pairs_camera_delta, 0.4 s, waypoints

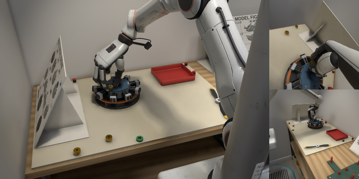R -103 -20 1056, -3 80 59, -87 27 -40, 18, tips 22 47 177, 34 85 179, 9 87 178, -14 57 94, -30 56 85. Base. Camera 628, -2 -86 -52

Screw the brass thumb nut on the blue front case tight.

position x=+0 y=+0 z=+0 grip=-18 thumb thumb_x=+3 thumb_y=+29 thumb_z=-11 index index_x=-3 index_y=-16 index_z=-6 middle middle_x=-1 middle_y=-12 middle_z=-6 ring ring_x=+0 ring_y=+0 ring_z=-4 little little_x=+1 little_y=+0 little_z=-4
